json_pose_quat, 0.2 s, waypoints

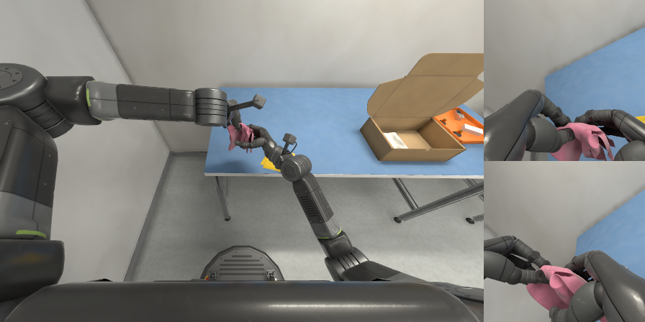R 496 6 968, 21 96 -16, 98 -21 1, 50, tips 15 17 124, 21 80 125, 4 83 125, -13 83 122, -27 85 109. L 509 14 1004, 16 -22 -96, -99 -5 -15, 0, tips 17 -40 125, 23 -53 127, 8 -51 126, -12 -47 122, -28 -48 109. Base. Head 0 52. Camera 84 0 1382, 59 0 -81, 0 -100 0
{"right": {"position": [0.496, 0.006, 0.968], "rotation": [0.405, -0.590, -0.479, -0.508], "gripper": 0.050, "thumb": [0.015, 0.017, 0.124], "index": [0.021, 0.080, 0.125], "middle": [0.004, 0.083, 0.125], "ring": [-0.013, 0.083, 0.122], "little": [-0.027, 0.085, 0.109]}, "left": {"position": [0.509, 0.014, 1.004], "rotation": [0.023, 0.713, -0.688, 0.134], "gripper": 0.000, "thumb": [0.017, -0.040, 0.125], "index": [0.023, -0.053, 0.127], "middle": [0.008, -0.051, 0.126], "ring": [-0.012, -0.047, 0.122], "little": [-0.028, -0.048, 0.109]}, "base": [0.000, 0.000, 0.000], "head": [-0.001, 0.901]}

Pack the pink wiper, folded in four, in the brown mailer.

{"right": {"position": [0.498, 0.007, 0.968], "rotation": [0.396, -0.599, -0.468, -0.515], "gripper": 0.043, "thumb": [0.015, 0.019, 0.124], "index": [0.021, 0.075, 0.125], "middle": [0.004, 0.078, 0.125], "ring": [-0.013, 0.078, 0.122], "little": [-0.027, 0.080, 0.109]}, "left": {"position": [0.509, 0.014, 1.005], "thumb": [0.021, -0.084, 0.098], "index": [0.018, -0.025, 0.112], "middle": [0.005, -0.038, 0.118], "little": [-0.028, -0.049, 0.109]}}
